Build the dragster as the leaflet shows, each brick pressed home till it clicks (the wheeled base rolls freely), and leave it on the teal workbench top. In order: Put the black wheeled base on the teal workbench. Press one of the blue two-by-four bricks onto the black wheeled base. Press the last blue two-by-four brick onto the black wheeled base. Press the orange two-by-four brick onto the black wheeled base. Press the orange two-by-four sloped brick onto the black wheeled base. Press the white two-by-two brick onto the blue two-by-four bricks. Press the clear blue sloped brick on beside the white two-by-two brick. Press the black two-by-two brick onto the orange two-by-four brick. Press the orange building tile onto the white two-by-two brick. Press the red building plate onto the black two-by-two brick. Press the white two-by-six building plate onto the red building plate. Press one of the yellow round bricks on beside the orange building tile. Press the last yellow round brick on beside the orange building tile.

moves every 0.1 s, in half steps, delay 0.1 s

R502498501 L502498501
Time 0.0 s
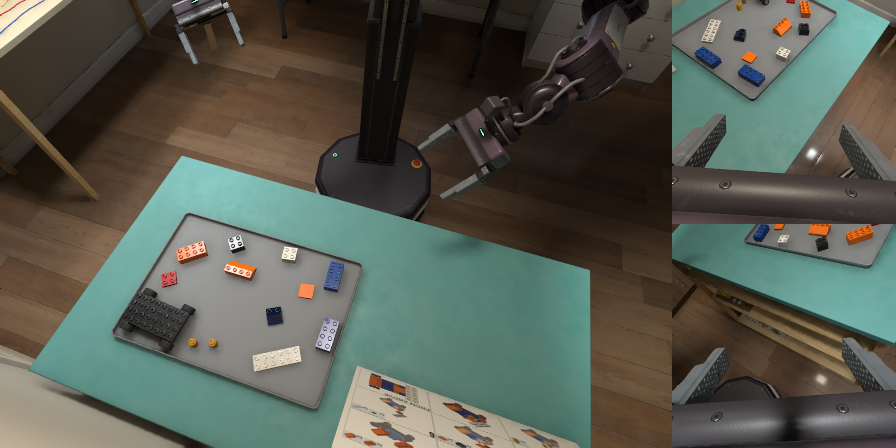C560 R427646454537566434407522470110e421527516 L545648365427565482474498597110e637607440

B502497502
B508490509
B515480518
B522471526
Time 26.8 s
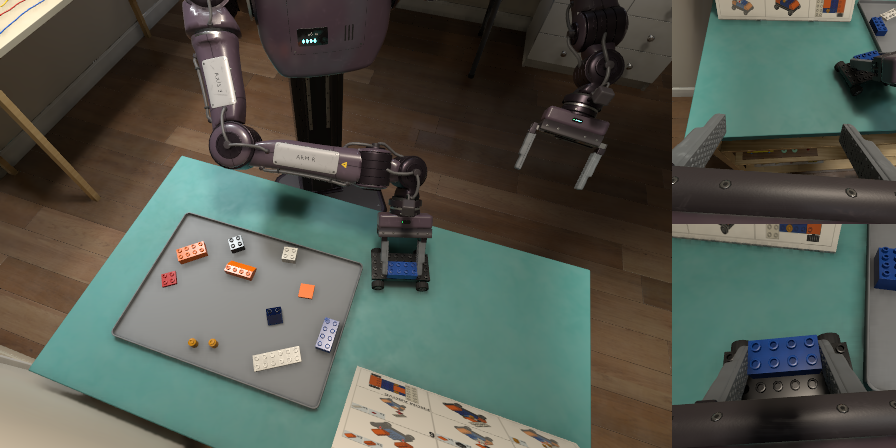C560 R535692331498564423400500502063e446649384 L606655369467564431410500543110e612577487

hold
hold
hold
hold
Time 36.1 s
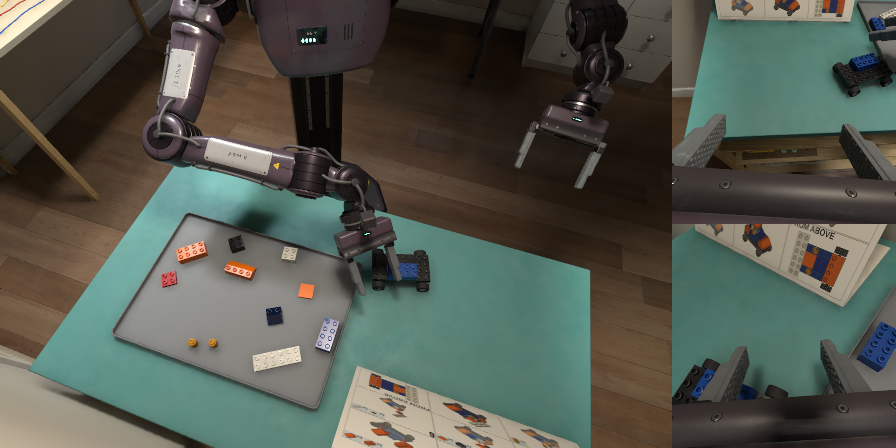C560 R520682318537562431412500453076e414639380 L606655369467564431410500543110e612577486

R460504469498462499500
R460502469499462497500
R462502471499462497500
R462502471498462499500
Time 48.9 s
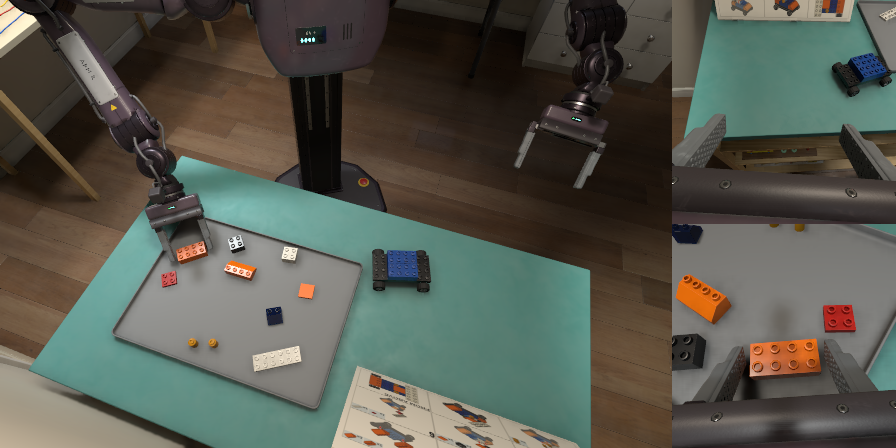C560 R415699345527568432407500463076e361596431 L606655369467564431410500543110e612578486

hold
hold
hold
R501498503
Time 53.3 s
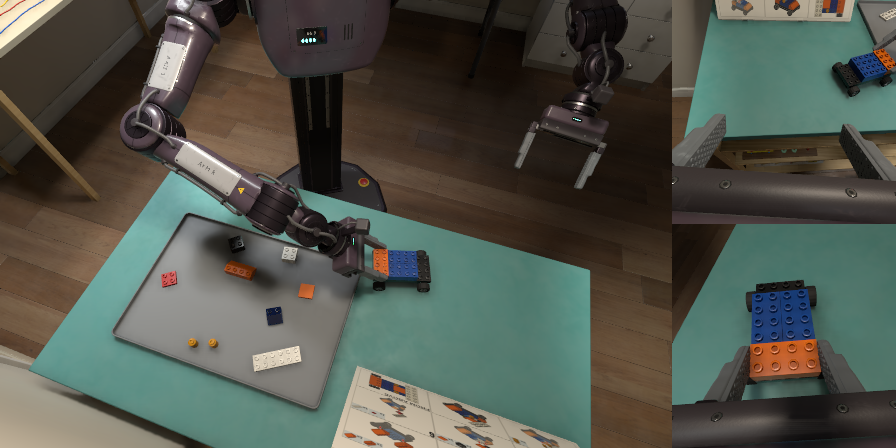C560 R525691337574568498497500400063e411634378 L606655369467564431410500543110e612577486

R495514504501500503500
R495522504501500506500
R492530505
R490538505
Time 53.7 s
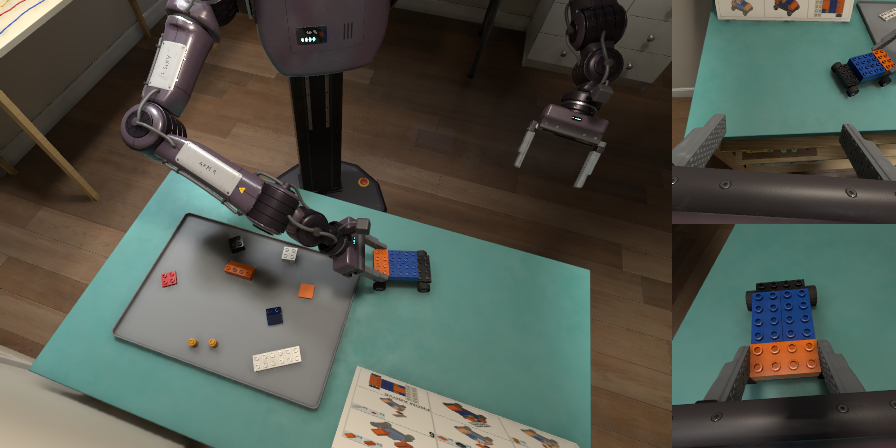C560 R525692337573568497497499400063e412635378 L606655369467564431410500543110e612578486

R491534506503500507500
hold
hold
hold
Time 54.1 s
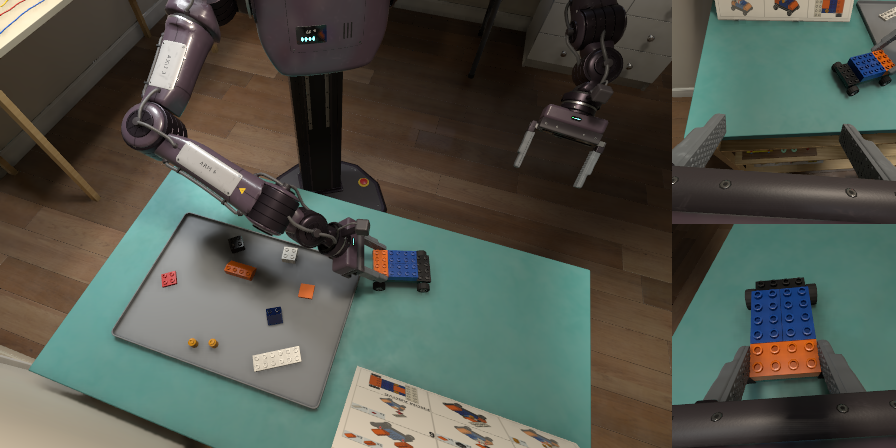C560 R525692337573568497497499400063e412635378 L606655369467564431410500543110e613578486

hold
hold
R494516506502500504500
R496502502502500501510
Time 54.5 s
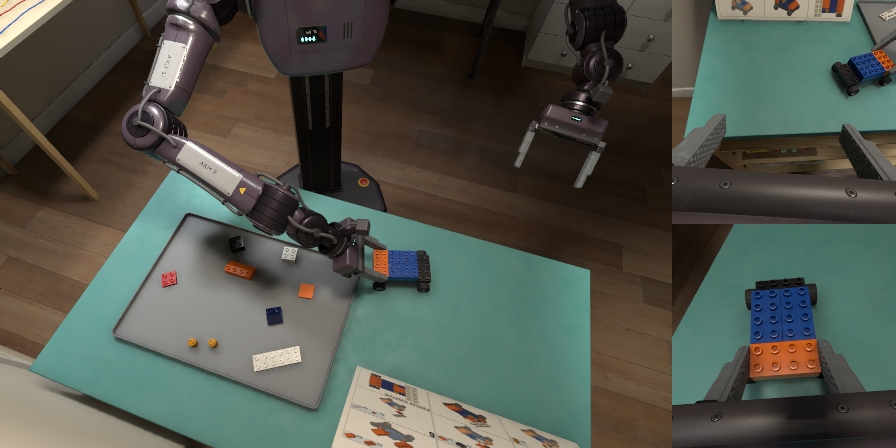C560 R525692337573568497497499400063e411635378 L606655369467564431410500543110e613578486

R501498503
hold
hold
hold
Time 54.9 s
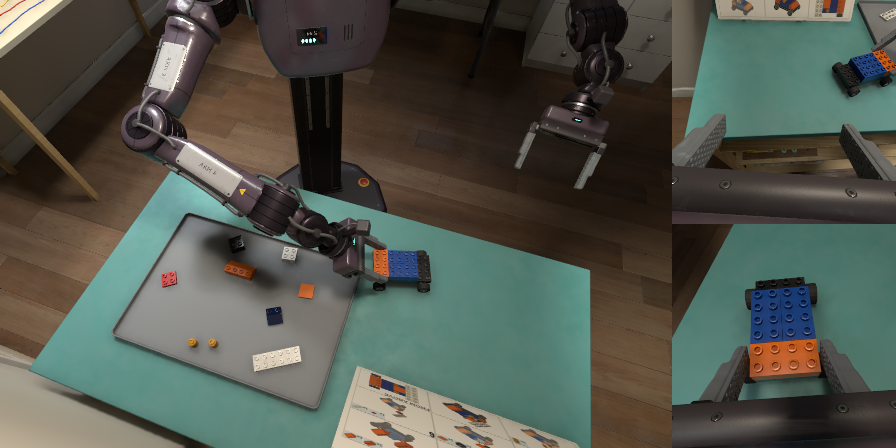C560 R525692337573568498497500400073e411635378 L606655369467564431410500543110e612577486

hold
R497496501
R497490501
R497482501 L494500501
R499474502 L479502499500498500500
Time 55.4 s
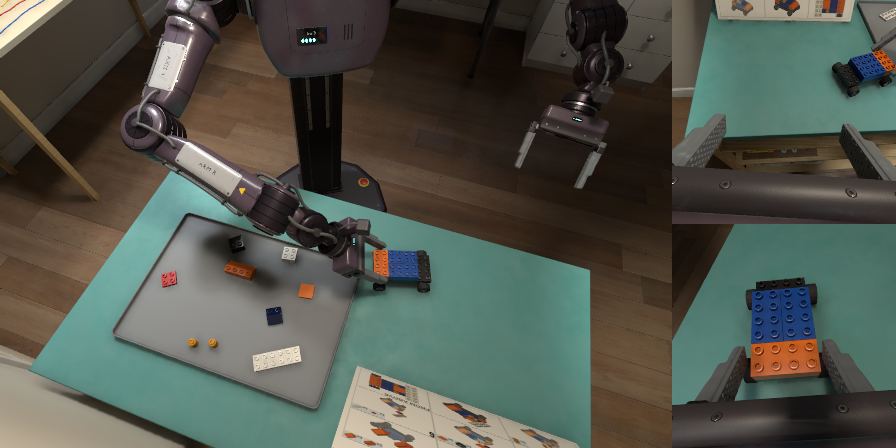C560 R525691337573568498497500400073e411634378 L606655369467564431410500543110e612577486

R499464502 L458504494500498500466
R493446503 L433508490
R484428499500502500500 L412512486498498499500
R463422498498506499500 L399512483
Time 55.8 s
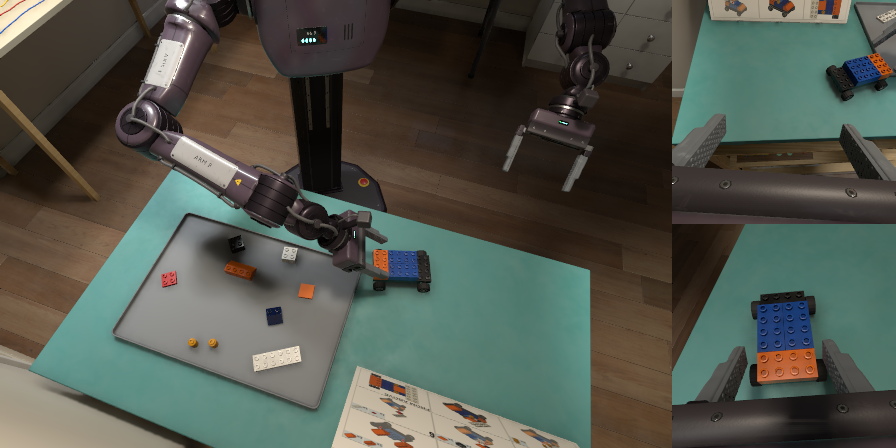C560 R525681337573568498497500400073e409629377 L595657366468564430409500542105e614580485

R440428497499512497500 L395512482499496502500
R417450496501516498500 L395514482
R404472493501516498500 L395514482
R400484493501518498500 L398516481498498499500
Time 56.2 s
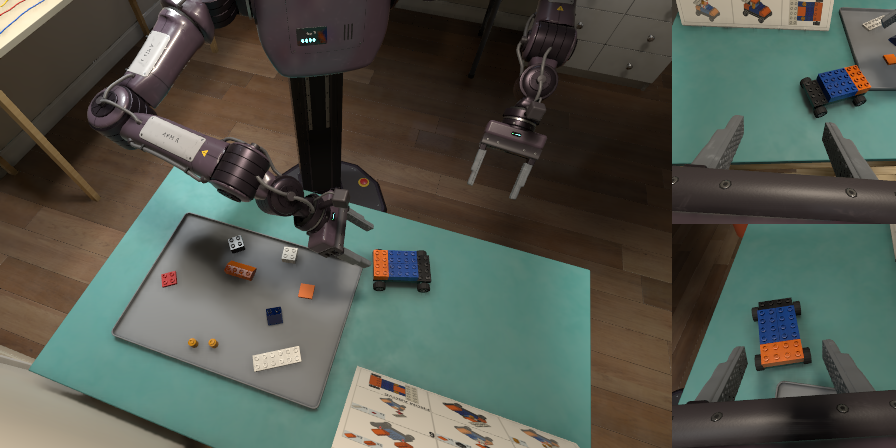C560 R510668335573568490487500401073e394625383 L572660362469564429408500540076e619598478

R400486493500518500500 L398516481498496499500
R399488494498518499500 L397514483500496500500
R398488491499520497500 L396512480
R397488493501520498500 L393514481499498502500
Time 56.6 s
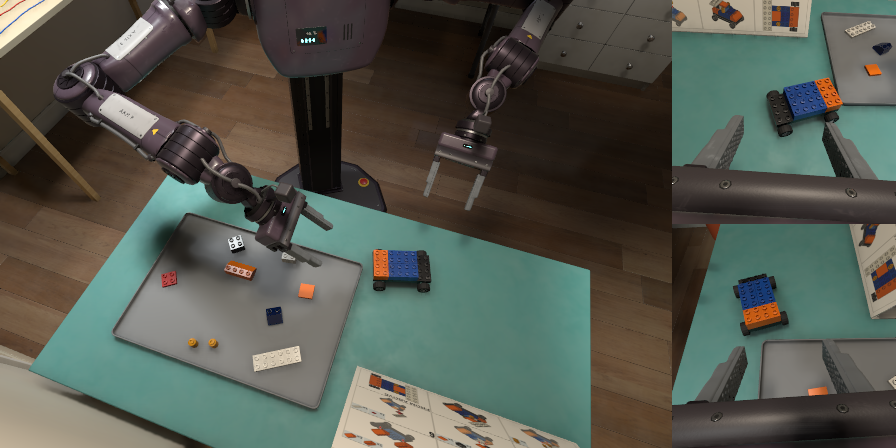C560 R488665333571567479472500404073e378620396 L550664357471563428407500537076e615629464

R397488493500518500500 L393514481497498501500
R398486491498518499500 L395514482498498499500
R399488494499518497500 L398514481500496500500
R399488494499518497500 L398514481499496502500
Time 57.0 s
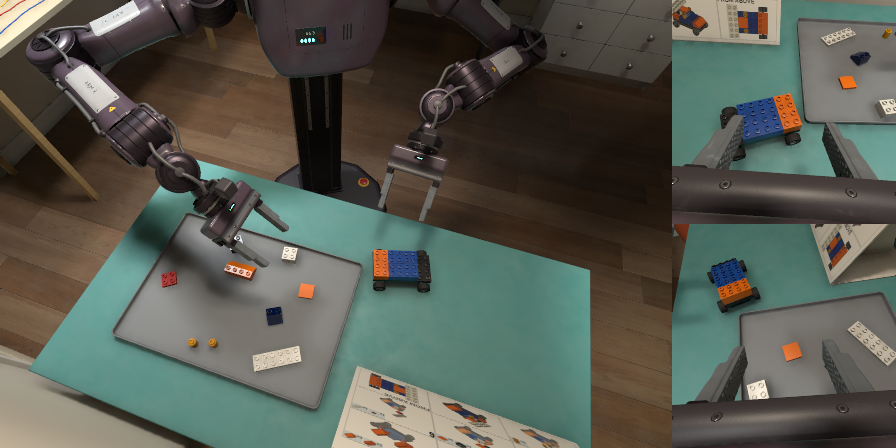C560 R468662331569566470460500408073e369614408 L529667353472563427407501536076e606644451

R400486493500520500500 L399514483
R400486493500520500500 L399516483499498502500
R401486495498518499500 L399514483499496502500
R399488494498518499500 L399514483
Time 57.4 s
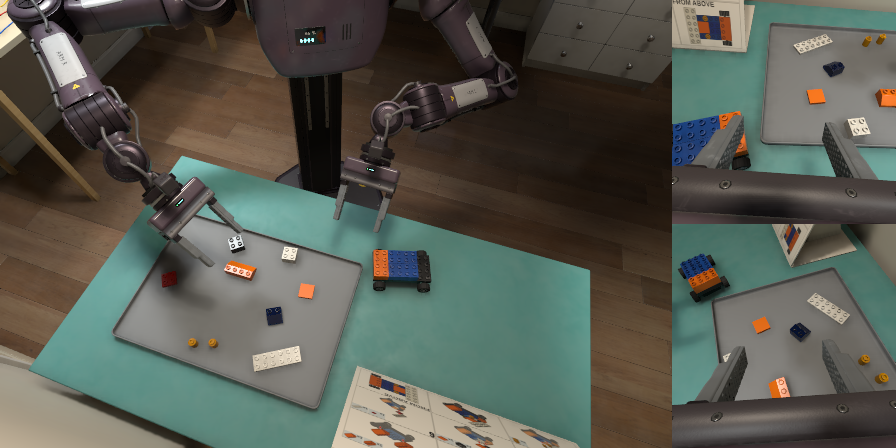C560 R442660329563565459445500416073e361601426 L503671347474562426406500534076e587656433

R399488494498520499500 L399514483497498501500
R400486493500520500500e493476543 L400516481497498501500
R402486494500520500500 L402514482499498502500
R404486493498518499500 L402514482499496502500
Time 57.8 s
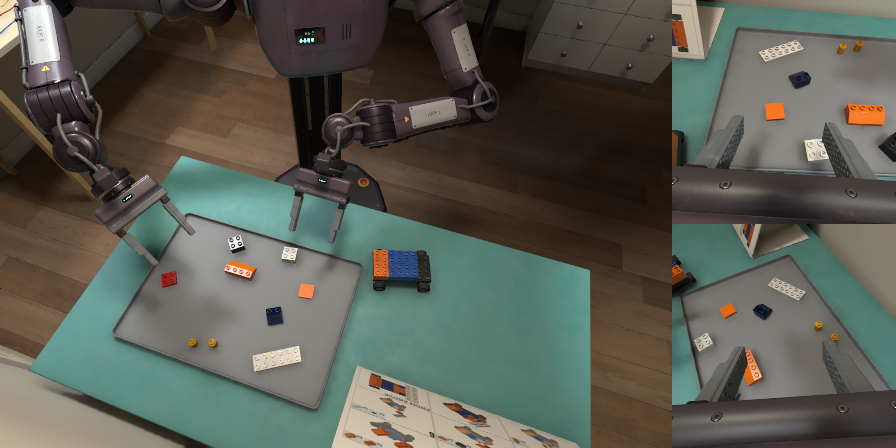C560 R419657327557565449433500425073e360594436 L480675343475562425405501532076e573654418

R411488497498516499500 L400514481
R432490499500514500500 L400516481499498502500
R455494500500510500500 L402520482499498502500e409484465
R479494499 L414532482499498502500e414486475
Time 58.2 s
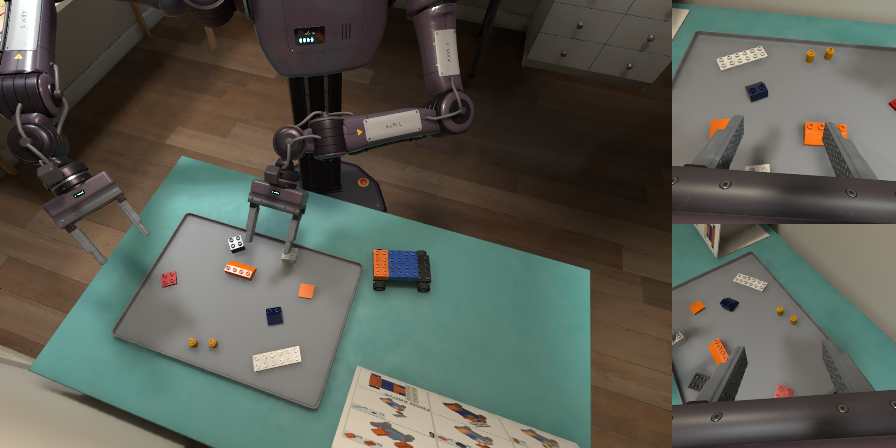C560 R401655326551564443425500434073e361590441 L457679338477561424405501530076e553650408

R496496500 L428544487499498502500e424486484
L458548492e451492495
L485542497
L500524500
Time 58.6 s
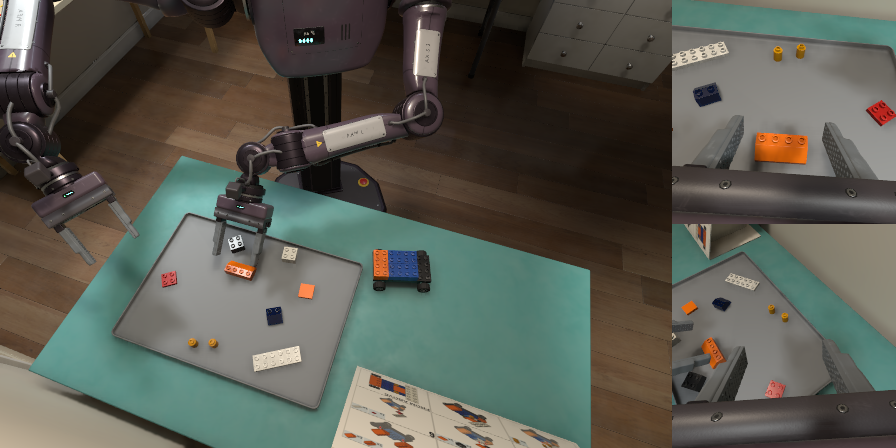C560 R399655325551564442424500434073e361590441 L444688335478561424404501529076e542648406

hold
hold
R501498503
hold
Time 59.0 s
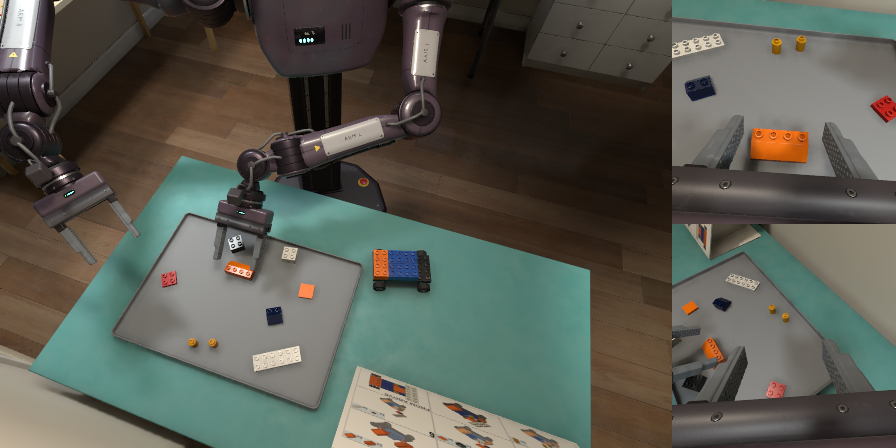C560 R399655325551564442425500434073e361590441 L444690335477561424404500529076e542648406

hold
R505496503 L503498502
L503498502
L503498502
hold
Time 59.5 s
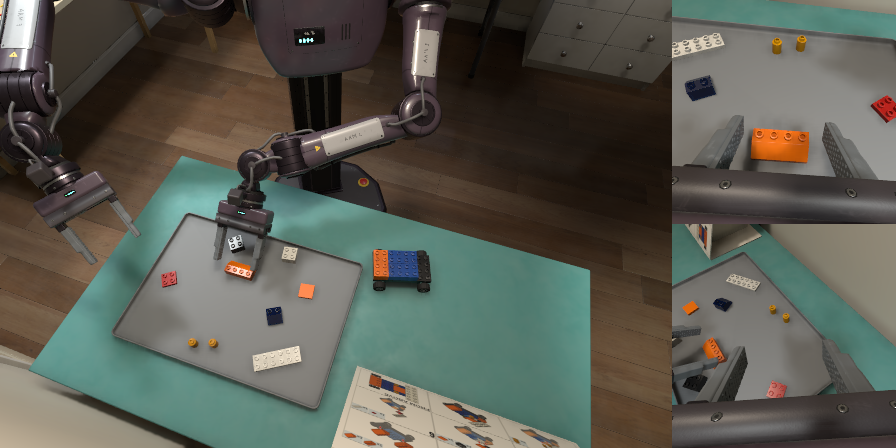C560 R400655325551564442425500434073e361590441 L444690335477561424404500529076e542648406

hold
L502516501
L503532499499500502500
R503498502 L503536499
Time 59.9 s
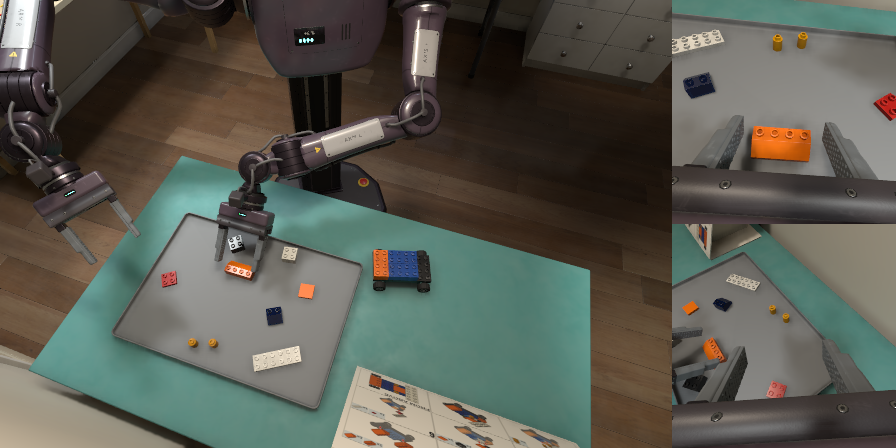C560 R400654325551564442425500434073e361590441 L444694335477560424404500529076e542648406

L502532501
L502520501
hold
L502498504
